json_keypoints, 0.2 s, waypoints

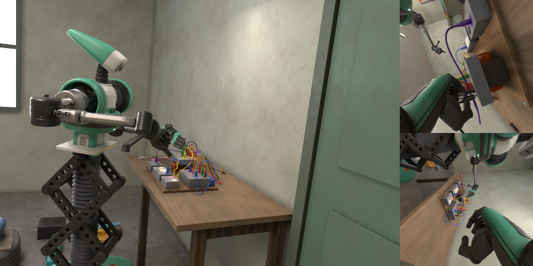R 437 -348 260, 61 40 -68, -46 88 11, 10, tips 17 30 106, 17 65 108, 6 43 74, -10 40 66, -21 39 60. L 432 352 132, 91 -21 -37, 21 98 -4, 0, tips 18 -35 106, 19 -56 108, 6 -45 62, -10 -44 56, -23 -42 51. Base. Camera 629 -1524 545, -7 98 -16, 99 9 9
{"right": {"points": [362.8, -396.2, 341.8, 443.3, -360.8, 258.8, 429.7, -334.6, 262.1], "thumb": [17.1, 29.5, 106.4], "index": [17.5, 64.9, 107.7], "middle": [6.4, 43.4, 74.2], "ring": [-9.8, 40.4, 66.1], "little": [-21.1, 38.8, 59.7]}, "left": {"points": [323.6, 377.5, 175.9, 434.5, 361.7, 131.6, 430.2, 341.9, 132.5], "thumb": [17.6, -35.5, 105.8], "index": [18.6, -55.9, 108.0], "middle": [6.5, -45.5, 61.8], "ring": [-10.4, -43.7, 55.5], "little": [-22.6, -41.8, 50.6]}, "base": [0.0, 0.0, 0.000]}

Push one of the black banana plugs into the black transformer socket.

{"right": {"points": [364.2, -396.1, 342.0, 444.7, -360.9, 258.9, 431.0, -334.4, 262.2], "thumb": [16.7, 28.7, 106.4], "index": [17.3, 65.4, 107.2], "middle": [6.3, 43.7, 73.8], "ring": [-9.8, 40.7, 65.5], "little": [-21.3, 39.2, 59.3]}, "left": {"points": [325.6, 379.6, 158.2, 436.3, 364.0, 113.6, 432.0, 344.0, 114.5], "thumb": [19.9, -54.9, 94.2], "index": [23.1, -36.3, 92.4], "middle": [6.5, -45.5, 61.9], "ring": [-10.5, -43.8, 55.4], "little": [-22.3, -41.7, 50.7]}, "base": [0.1, 0.2, -0.001]}
